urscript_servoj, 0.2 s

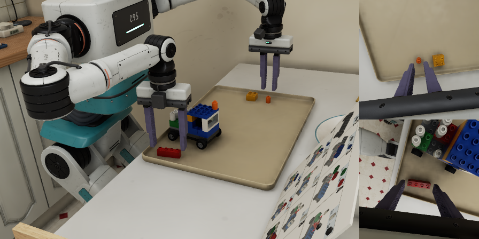R joints 86 55 -88 133 -92 91 -19, 328 -197 794, -1 0 -100, 99 10 -1, 74. L joints 102 40 -106 91 99 -82 -44, 505 214 813, 0 0 -100, -100 7 0, 24. Torso joints 237. Base. Camera 744 -976 1310, -39 80 -45, 91 40 -7
servoj([1.5048, 0.9663, -1.5318, 2.3126, -1.6040, 1.5867, -0.3294]) # right
rq_move(108) # right
servoj([1.7861, 0.7018, -1.8435, 1.5960, 1.7294, -1.4344, -0.7758]) # left
rq_move(206) # left
set_torso([0.237])
set_base([0.000, 0.000, 0.0000])

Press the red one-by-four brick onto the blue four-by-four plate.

servoj([1.4729, 0.9670, -1.5519, 2.3114, -1.6500, 1.5636, -0.3310]) # right
